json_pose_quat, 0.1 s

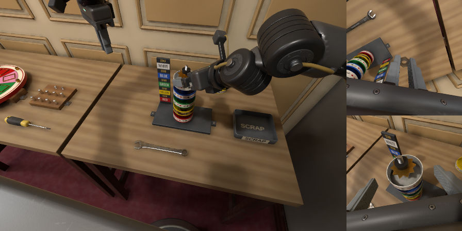R 545 70 255, 59 57 -57, 69 -72 0, 110. L 538 344 317, 0 0 -100, 59 80 0, 16. Base. Head 15 50. Camera 124 20 568, 62 16 -77, 26 -97 0
{"right": {"position": [0.545, 0.070, 0.255], "rotation": [0.173, -0.823, -0.332, -0.428], "gripper": 0.110}, "left": {"position": [0.538, 0.344, 0.317], "rotation": [0.001, -0.313, -0.950, -0.002], "gripper": 0.016}, "base": [0.000, 0.000, 0.000], "head": [0.261, 0.876]}

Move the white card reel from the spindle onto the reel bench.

{"right": {"position": [0.556, 0.080, 0.237], "gripper": 0.104}, "left": {"gripper": 0.000}}
